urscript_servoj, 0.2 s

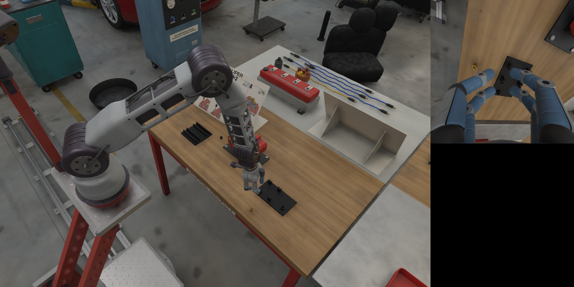R joints 30 56 110 -48 0 -3, 596 -280 114, 22 -12 -97, 91 37 16, 25, tips 18 -20 146, 18 20 146, -18 21 147, -18 -21 147. Torso joints 630. Base. Camera -18 -668 1149, 47 48 -74, 71 -70 -1
servoj([0.5191, 0.9808, 1.9143, -0.8391, -0.0055, -0.0520])
rq_move(205)
set_thumb([0.018, -0.020, 0.146])
set_index([0.018, 0.020, 0.146])
set_middle([-0.018, 0.021, 0.147])
set_ring([-0.018, -0.021, 0.147])
set_torso([0.630])
set_base([0.000, 0.000, 0.0000])

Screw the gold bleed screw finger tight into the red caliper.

servoj([0.5826, 1.0340, 1.8773, -0.7599, 0.0428, -0.4272])
set_thumb([0.018, -0.021, 0.146])
set_index([0.018, 0.020, 0.147])
set_base([0.000, 0.000, -0.0001])
